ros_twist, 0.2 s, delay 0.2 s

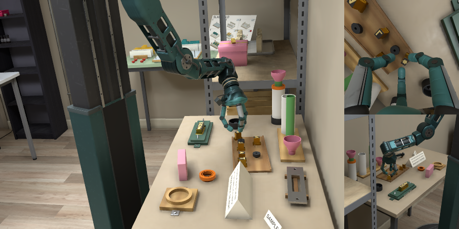R 226 340 64, 16 -13 -98, -76 62 -21, 33, tips 0 -25 152, 22 13 153, -21 12 152. Base. Camera 850 -805 647, -59 72 -36, 79 60 -10

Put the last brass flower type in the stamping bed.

twist: {linear: {x: 0.018, y: 0.003, z: -0.025}, angular: {x: 0.00, y: 0.00, z: 0.00}}
gripper: {position: 0.033}
thumb: {thumb_x: 0.000, thumb_y: 0.000, thumb_z: 0.000}
index: {index_x: 0.000, index_y: 0.000, index_z: 0.000}
middle: {middle_x: 0.000, middle_y: 0.000, middle_z: 0.000}
cmd_vel: {linear: {x: 0.000, y: 0.000}, angular: {z: 0.00}}
